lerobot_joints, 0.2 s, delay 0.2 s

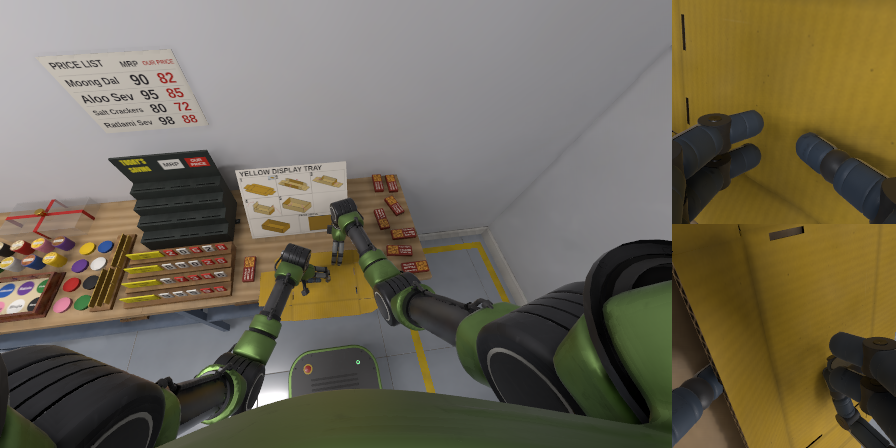R joints -15 20 63 3 -75 -156, 499 -57 51, -54 17 -82, -83 8 56, 58, tips 0 -39 145, 12 36 147, -12 35 146. L joints -23 0 85 -6 -87 -65, 426 8 26, 1 -56 -83, -1 83 -56, 20, tips 0 16 144, 12 -21 147, -12 -21 147. Torso joints 774. Base. Camera 101 -7 945, 52 -6 -85, -12 -99 0
{"right_j1.pos": -15.3, "right_j2.pos": 19.9, "right_j3.pos": 62.8, "right_j4.pos": 2.5, "right_j5.pos": -75.0, "right_j6.pos": -155.5, "right_grip.pos": 46, "right_thumb_x.pos": 0.0, "right_thumb_y.pos": -39.4, "right_thumb_z.pos": 145.3, "right_index_x.pos": 11.5, "right_index_y.pos": 35.7, "right_index_z.pos": 146.6, "right_middle_x.pos": -11.5, "right_middle_y.pos": 35.3, "right_middle_z.pos": 146.3, "left_j1.pos": -23.3, "left_j2.pos": -0.4, "left_j3.pos": 85.1, "left_j4.pos": -5.7, "left_j5.pos": -86.7, "left_j6.pos": -65.3, "left_grip.pos": 16, "left_thumb_x.pos": 0.0, "left_thumb_y.pos": 16.1, "left_thumb_z.pos": 144.1, "left_index_x.pos": 11.5, "left_index_y.pos": -20.9, "left_index_z.pos": 146.7, "left_middle_x.pos": -11.5, "left_middle_y.pos": -21.3, "left_middle_z.pos": 146.8, "t1.pos": 774.0, "forward.pos": 0.0, "left.pos": 0.0, "turn_left.pos": 0.0}

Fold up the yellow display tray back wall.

{"right_j1.pos": -17.1, "right_j2.pos": 6.2, "right_j3.pos": 85.3, "right_j4.pos": 1.0, "right_j5.pos": -75.6, "right_j6.pos": -153.5, "right_grip.pos": 34, "right_thumb_x.pos": 0.0, "right_thumb_y.pos": -29.9, "right_thumb_z.pos": 144.3, "right_index_x.pos": 11.5, "right_index_y.pos": 36.0, "right_index_z.pos": 146.6, "right_middle_x.pos": -11.5, "right_middle_y.pos": 35.5, "right_middle_z.pos": 146.2, "left_j1.pos": -23.4, "left_j2.pos": -0.1, "left_j3.pos": 83.6, "left_j4.pos": -5.6, "left_j5.pos": -85.7, "left_j6.pos": -65.2, "left_grip.pos": 36, "left_thumb_x.pos": 0.0, "left_thumb_y.pos": 41.4, "left_thumb_z.pos": 149.2, "left_index_x.pos": 11.5, "left_index_y.pos": -20.8, "left_index_z.pos": 146.7, "left_middle_x.pos": -11.5, "left_middle_y.pos": -21.2, "left_middle_z.pos": 146.9, "t1.pos": 773.4, "forward.pos": 0.1, "left.pos": 0.0, "turn_left.pos": 0.0}
